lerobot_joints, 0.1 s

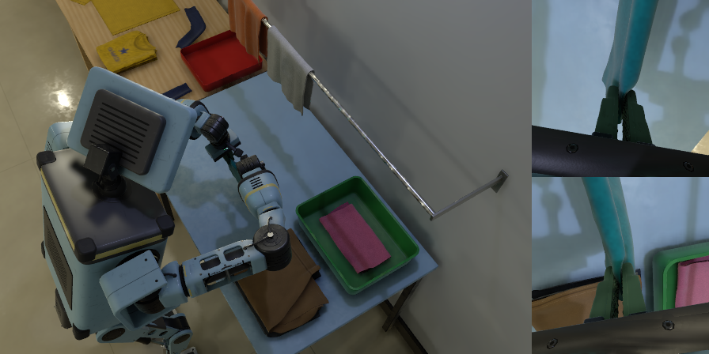R joints 112 16 -103 95 81 -74 -15, 502 -22 191, 20 2 -98, 97 10 20, 7. L joints 81 38 -65 111 61 -100 -21, 483 173 188, 20 1 -98, -98 -8 -20, 7. Torso joints 467. Base. Camera 51 -832 1730, 27 47 -84, 86 -51 -1
{"right_j1.pos": 112.1, "right_j2.pos": 15.8, "right_j3.pos": -103.1, "right_j4.pos": 94.6, "right_j5.pos": 81.0, "right_j6.pos": -74.3, "right_j7.pos": -14.9, "right_grip.pos": 6, "left_j1.pos": 80.9, "left_j2.pos": 37.6, "left_j3.pos": -65.0, "left_j4.pos": 111.0, "left_j5.pos": 61.1, "left_j6.pos": -99.9, "left_j7.pos": -21.0, "left_grip.pos": 6, "t1.pos": 467.1, "forward.pos": 0.0, "left.pos": 0.0, "turn_left.pos": 0.0}

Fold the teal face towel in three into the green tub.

{"right_j1.pos": 114.7, "right_j2.pos": 20.5, "right_j3.pos": -102.5, "right_j4.pos": 100.7, "right_j5.pos": 80.2, "right_j6.pos": -75.0, "right_j7.pos": -15.6, "right_grip.pos": 4, "left_j1.pos": 84.3, "left_j2.pos": 35.1, "left_j3.pos": -66.7, "left_j4.pos": 114.7, "left_j5.pos": 61.2, "left_j6.pos": -102.8, "left_j7.pos": -12.6, "left_grip.pos": 4, "t1.pos": 466.7, "forward.pos": -0.1, "left.pos": -0.1, "turn_left.pos": 0.0}
